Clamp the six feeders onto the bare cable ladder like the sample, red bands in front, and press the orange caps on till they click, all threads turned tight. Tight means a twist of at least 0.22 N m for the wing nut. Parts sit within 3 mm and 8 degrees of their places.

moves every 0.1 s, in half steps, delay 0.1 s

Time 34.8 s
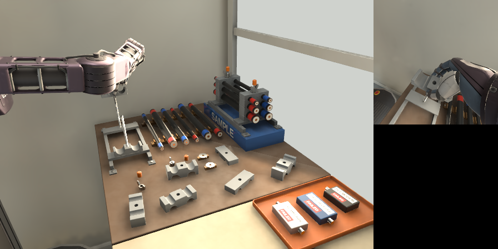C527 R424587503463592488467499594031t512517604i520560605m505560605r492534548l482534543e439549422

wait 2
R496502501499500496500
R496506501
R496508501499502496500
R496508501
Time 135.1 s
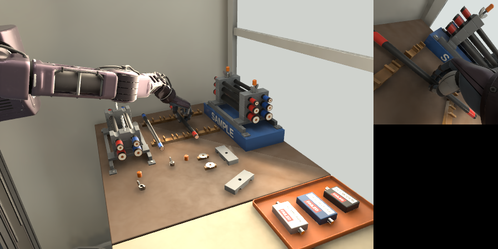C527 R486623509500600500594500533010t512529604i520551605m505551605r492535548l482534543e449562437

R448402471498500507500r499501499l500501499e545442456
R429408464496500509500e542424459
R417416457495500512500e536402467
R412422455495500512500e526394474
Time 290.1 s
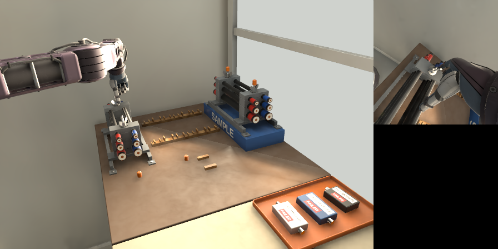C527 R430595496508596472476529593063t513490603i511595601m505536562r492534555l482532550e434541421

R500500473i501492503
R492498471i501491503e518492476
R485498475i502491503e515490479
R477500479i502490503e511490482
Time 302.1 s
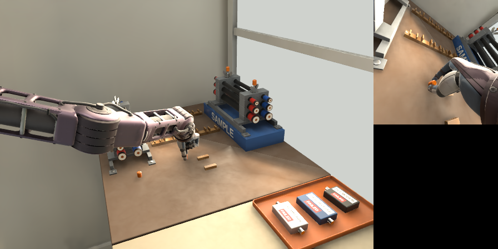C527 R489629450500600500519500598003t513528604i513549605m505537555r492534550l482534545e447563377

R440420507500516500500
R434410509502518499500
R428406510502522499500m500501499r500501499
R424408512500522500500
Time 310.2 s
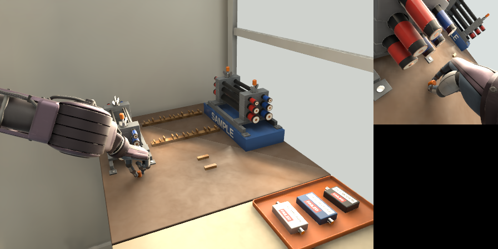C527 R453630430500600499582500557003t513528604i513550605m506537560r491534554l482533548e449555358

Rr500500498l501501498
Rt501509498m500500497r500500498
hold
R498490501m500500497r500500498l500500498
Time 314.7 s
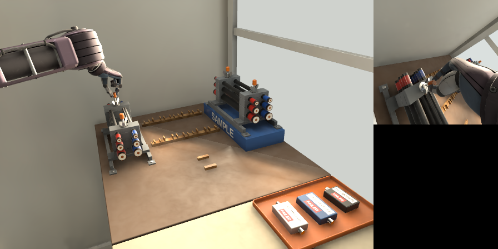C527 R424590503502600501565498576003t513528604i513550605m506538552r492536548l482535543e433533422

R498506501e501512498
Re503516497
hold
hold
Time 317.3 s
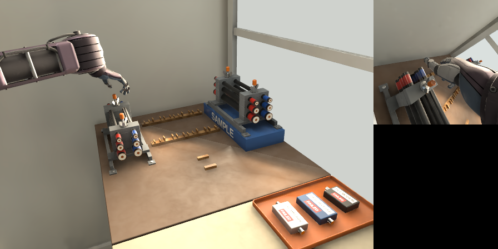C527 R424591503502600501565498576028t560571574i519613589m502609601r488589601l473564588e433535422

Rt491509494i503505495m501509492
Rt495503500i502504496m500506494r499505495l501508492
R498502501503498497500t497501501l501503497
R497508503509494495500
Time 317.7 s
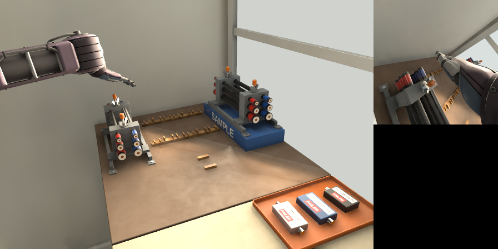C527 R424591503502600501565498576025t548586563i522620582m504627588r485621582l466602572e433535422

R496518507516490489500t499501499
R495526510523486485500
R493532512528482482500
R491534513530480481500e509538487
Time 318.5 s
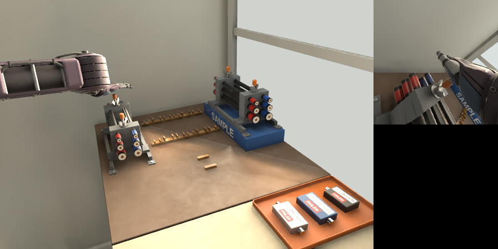C527 R423602509518592534545461581024t547587562i523620582m504629586r485622582l466603572e435546418

R495514506514492492500
hold
hold
hold
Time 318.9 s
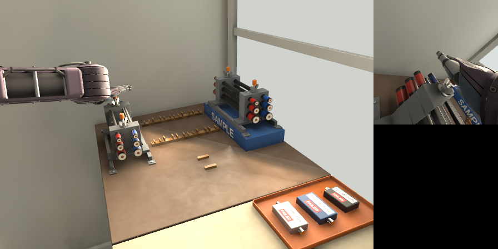C527 R423604510521588542539453579024t547587562i523620582m504629586r485622582l466603572e435552417

R498502501
R498506501
R498510501500498500500
R498512501
R498512501
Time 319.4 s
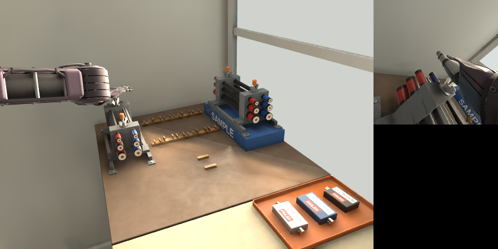C527 R423605510520588543538453580024t547587562i523620582m504629586r485622582l466603572e435553416

R498514499
R498518499
R498522501
R498526501
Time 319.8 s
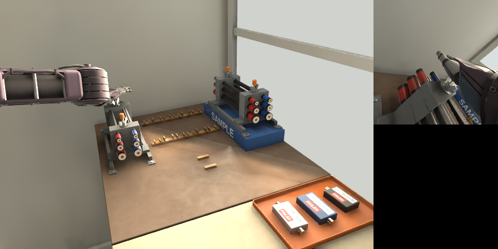C527 R423606510521588542538453580024t547587562i523620582m504629586r485622582l466603572e435554416

R498528501
R498532501
R498538501
hold
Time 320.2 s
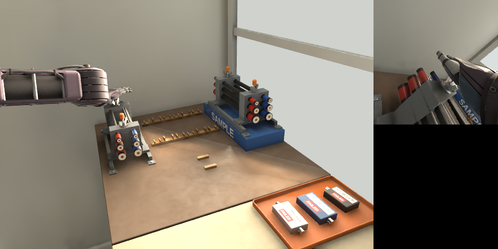C527 R423606510521588542538453580024t547587562i523620582m504629586r485622582l466603572e435554417

R501502504500500500500
R501502504
hold
hold
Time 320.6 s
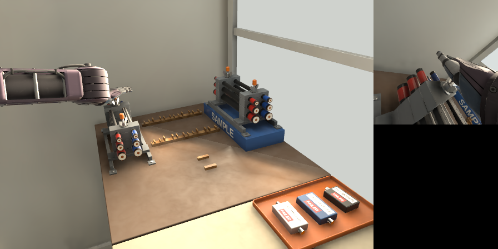C527 R423606510521589541537454581024t547587562i523620582m504629586r485622582l466603572e435554417

hold
hold
R498486499502500501500
R496470499
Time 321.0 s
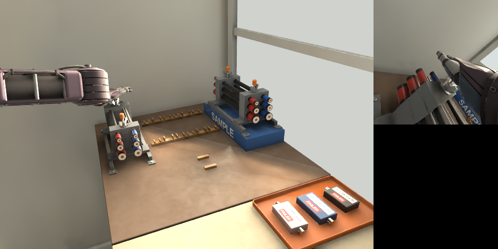C527 R423606510521588542537453580024t547587562i523620582m504629586r485622582l466603572e435554416

R498470501
hold
hold
hold
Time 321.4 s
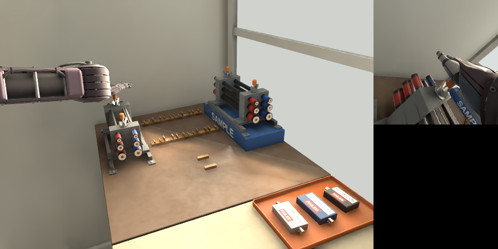C527 R423602510520588543538453580024t547587562i523620582m504629586r485622582l466603572e436552416

R504494484e510488491
R508486464
R519478436
R526478416
R534482401e547482411
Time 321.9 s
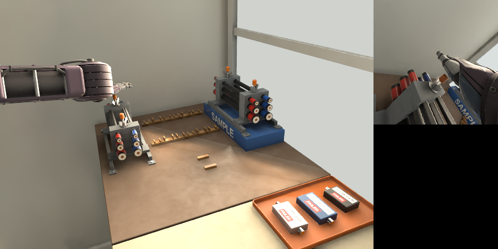C527 R425600504520588543538453580024t547587562i523620582m504629586r485622582l466603572e440550411

R536490394e543480404
R537502389e536490396
R535514390498502501500e529500392
R533524397e519510394
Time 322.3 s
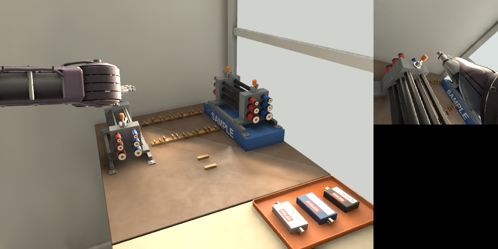C527 R432598484521588543538452579024t547587562i523620582m504629586r485622582l466603572e448547392

R528530409e510514405
R521528429e504512426
R515522452
R506512477
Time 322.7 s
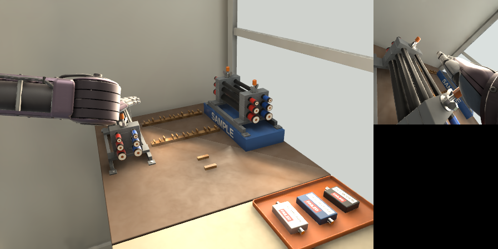C527 R438602466521588542539453579024t547587562i523620582m504629586r485622582l466603572e451549374

hold
R498500501
hold
hold
hold
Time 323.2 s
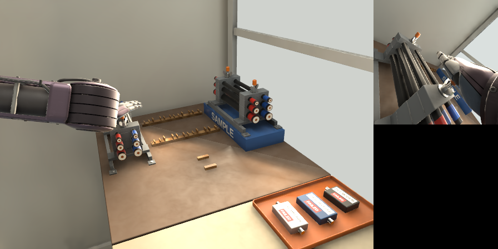C527 R439604463521588542538453579024t547587562i523620582m504629586r485622582l466603572e451550371

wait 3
R497502503
R497506503
R499510502500498500500
R498512501
R498514499
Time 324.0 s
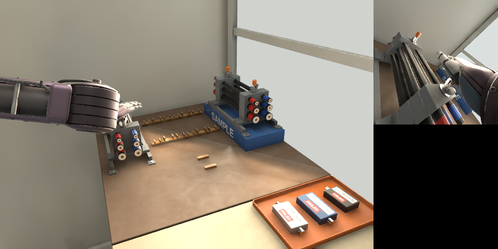C527 R439605463521588542538453579024t547587562i523620582m504629586r485622582l466603572e451551371

R498514499
R498518501
R498522501
R498524501
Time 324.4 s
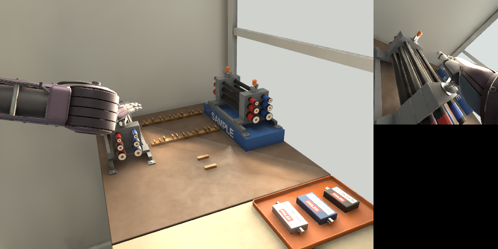C527 R439606463521588542537453580024t547587562i523620582m504629586r485622582l466603572e451551371

R498528501
R498532501
R498538501
R501502504500500500500
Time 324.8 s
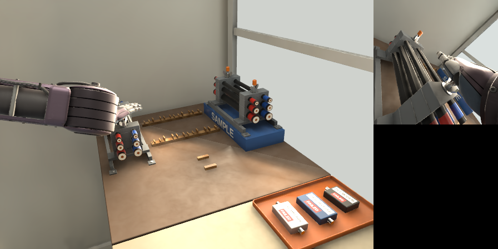C527 R439606463521588542537453580024t547587562i523620582m504629586r485622582l466603572e451552371

R501502502501500502500
hold
hold
hold
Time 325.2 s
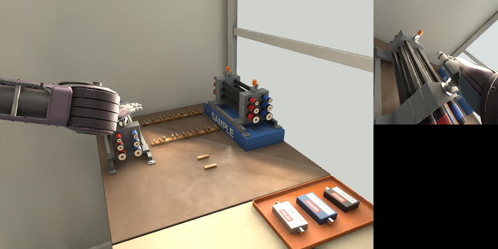C527 R439606463521589541537454581024t547587562i523620582m504629586r485622582l466603572e451552371

hold
R498486499501502502500
R498470499
R498470501
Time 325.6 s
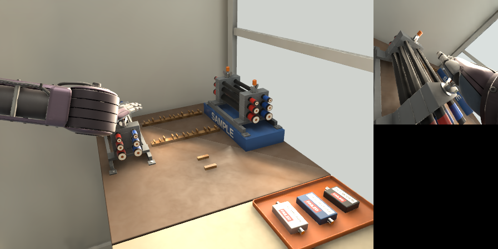C527 R439606463521588542537453580024t547587562i523620582m504629586r485622582l466603572e451551370

hold
R496496501
hold
hold
R498484501e502486499
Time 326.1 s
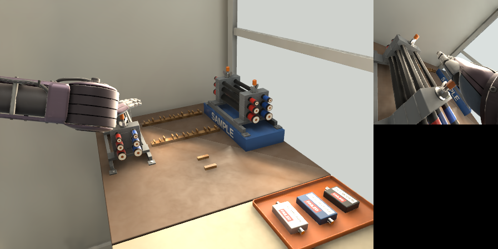C527 R439602463520588542538453580024t547587562i523620582m504629586r485622582l466603572e451549370

R498468501e504474499
R498444501e505458496
R498428501e505448494
R498410501e504432493
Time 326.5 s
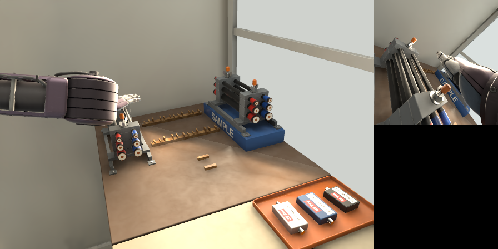C527 R439597463520588542538453580024t547587562i523620582m504629586r485622582l466603572e452545370

R496404501
R496406501
R496418501
R498436501e495452491
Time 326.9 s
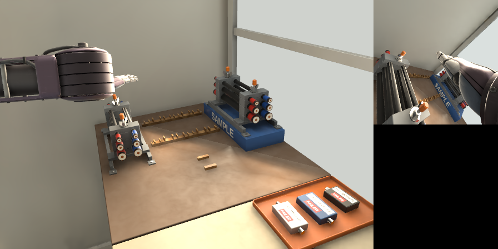C527 R439579463520588542538453580024t547587562i523620582m504629586r485622582l466603572e452532368

R498456501e496464493
R498478501e497480497
Re498492501
hold
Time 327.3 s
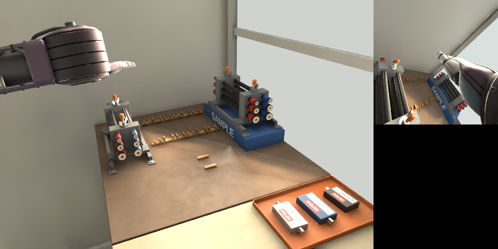C527 R439570463520588542538453580024t547587562i523620582m504629586r485622582l466603572e451525367

hold
hold
hold
hold
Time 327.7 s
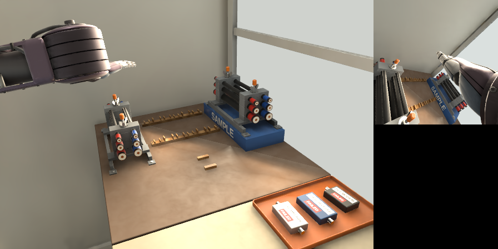C527 R439569463520588542538453580024t547587562i523620582m504629586r485622582l466603572e451524367

hold
hold
hold
hold
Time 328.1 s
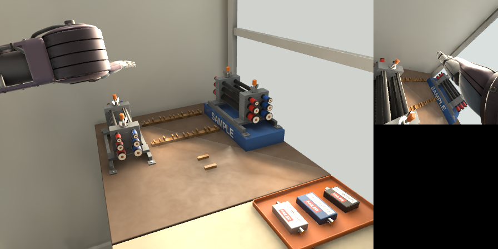C527 R439569463520588542538453580024t547587562i523620582m504629586r485622582l466603572e451525367

done
